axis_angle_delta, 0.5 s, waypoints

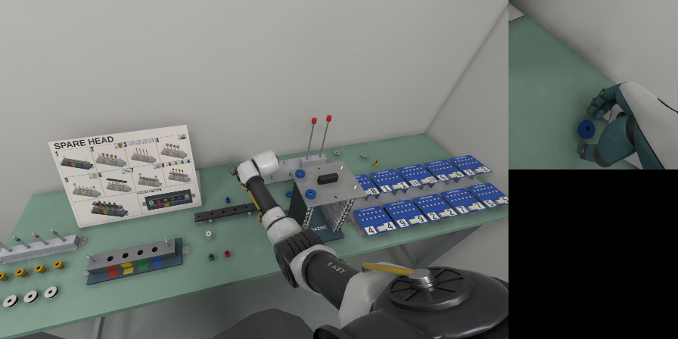R 609 -326 19, 0 1 -100, 97 -25 0, 42, tips 15 18 125, 23 75 125, 6 75 126, -10 40 66, -22 40 59. Base. Head -28 45. Camera 68 -42 713, 62 -33 -71, -47 -88 0

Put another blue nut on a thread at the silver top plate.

position: 0.0 0.0 -0.9; rotation: -0.51 -0.86 -0.03 0.1; gripper: 3.7; thumb: 0.0 0.5 0.0; index: 0.0 -0.4 0.0; middle: 0.0 -0.5 0.0; ring: 0.0 0.0 0.0; little: 0.0 0.0 -0.1
base: 0.0 0.0 0.0
